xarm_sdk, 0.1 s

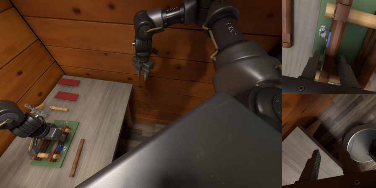R 509 -298 1007, 0 0 -100, -94 -34 0, 36. L 477 252 866, 0 0 -100, 60 80 0, 36. Base. Camera 111 -38 1500, 49 -31 -82, -53 -85 0
right.set_servo_cartesian([509.1, -297.9, 1007.0, 179.9, 0.2, -70.4])
right.set_gripper_position(276)
left.set_servo_cartesian([477.0, 251.7, 865.6, 180.0, 0.2, 143.3])
left.set_gripper_position(277)
base.move(0.0, 0.0, 0.0)

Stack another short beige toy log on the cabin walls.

right.set_servo_cartesian([509.2, -298.0, 1007.0, 179.9, 0.2, -70.4])
left.set_servo_cartesian([476.4, 252.2, 867.5, 180.0, 0.2, 143.3])
base.move(0.1, 0.0, 0.0)
